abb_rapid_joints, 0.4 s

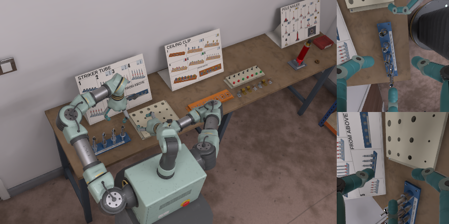R joints 68 49 -94 142 52 -113 -20, 474 -193 134, 76 0 -65, -57 49 -66, 70, tips 0 -43 146, 37 22 146, -37 22 146. L joints 110 8 -99 85 -102 104 -115, 489 -28 281, 0 0 -100, -92 -38 0, 70, tips 0 43 146, 37 -22 146, -37 -21 147. Torso joints 364. Base. Camera -476 455 1687, 48 -40 -78, -52 -85 11
T_ROB_R: MoveAbsJ [67.8,48.7,-94.0,142.2,52.0,-113.0,-20.1], vmax, fine, tool0;
T_ROB_R: g_MoveTo 69.9;
T_ROB_R: Set_thumb [0.0,-42.9,146.2];
T_ROB_R: Set_index [37.1,21.9,146.0];
T_ROB_R: Set_middle [-36.9,21.6,146.3];
T_ROB_L: MoveAbsJ [109.9,7.5,-98.8,85.2,-102.4,103.6,-114.7], vmax, fine, tool0;
T_ROB_L: g_MoveTo 70.3;
T_ROB_L: Set_thumb [0.0,43.1,146.5];
T_ROB_L: Set_index [37.4,-21.6,146.4];
T_ROB_L: Set_middle [-37.4,-21.4,146.5];
Set_torso [364.5];
Set_base [0.0,0.0,0.0];

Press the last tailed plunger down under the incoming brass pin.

T_ROB_R: MoveAbsJ [78.8,54.8,-90.0,135.4,76.7,-100.3,-36.1], vmax, fine, tool0;
T_ROB_R: g_MoveTo 70.1;
T_ROB_R: Set_thumb [0.0,-43.7,147.0];
T_ROB_R: Set_index [37.7,22.0,146.7];
T_ROB_R: Set_middle [-37.3,21.4,147.0];
T_ROB_L: MoveAbsJ [109.9,7.5,-98.9,85.1,-102.4,103.6,-114.8], vmax, fine, tool0;
T_ROB_L: g_MoveTo 70.6;
T_ROB_L: Set_thumb [0.0,43.1,146.4];
T_ROB_L: Set_index [37.5,-21.6,146.3];
T_ROB_L: Set_middle [-37.5,-21.5,146.4];
